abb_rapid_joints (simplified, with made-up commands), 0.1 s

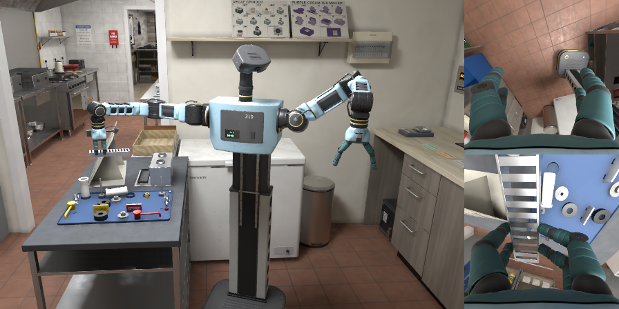R joints 98 119 -89 89 79 -100 -68, 195 -682 245, -9 -8 -99, 79 60 -12, 39, tips 18 -54 132, 19 2 126, -19 1 125, -19 -55 131. L joints 19 129 -21 106 -54 84 -90, 345 478 368, 0 0 -100, 0 -100 0, 112, tips 19 66 131, 19 -66 131, -19 -66 131, -19 66 131. Torso joints 833. Base. Camera 1715 408 820, -91 -26 -31, -27 96 1
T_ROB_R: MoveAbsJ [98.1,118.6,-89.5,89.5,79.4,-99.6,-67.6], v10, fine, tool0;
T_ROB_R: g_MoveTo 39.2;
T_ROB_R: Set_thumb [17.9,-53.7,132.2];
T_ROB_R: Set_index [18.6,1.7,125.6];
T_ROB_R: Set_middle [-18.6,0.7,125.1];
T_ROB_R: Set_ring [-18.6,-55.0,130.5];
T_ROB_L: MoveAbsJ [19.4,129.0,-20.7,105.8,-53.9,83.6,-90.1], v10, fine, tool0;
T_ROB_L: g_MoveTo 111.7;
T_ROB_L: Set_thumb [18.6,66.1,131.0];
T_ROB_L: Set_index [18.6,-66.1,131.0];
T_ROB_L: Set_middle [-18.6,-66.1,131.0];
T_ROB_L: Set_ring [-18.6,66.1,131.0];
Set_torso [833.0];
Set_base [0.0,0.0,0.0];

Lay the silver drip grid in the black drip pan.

T_ROB_R: MoveAbsJ [95.2,122.0,-83.4,89.8,81.2,-104.6,-58.1], v300, fine, tool0;
T_ROB_R: g_MoveTo 24.7;
T_ROB_R: Set_thumb [17.7,-39.6,133.8];
T_ROB_R: Set_index [18.6,-12.1,116.1];
T_ROB_R: Set_middle [-18.6,-12.6,116.8];
T_ROB_R: Set_ring [-18.6,-38.2,132.5];
T_ROB_L: MoveAbsJ [19.4,129.0,-20.7,105.8,-53.9,83.6,-90.2], v10, fine, tool0;
Set_base [0.1,0.0,0.0];
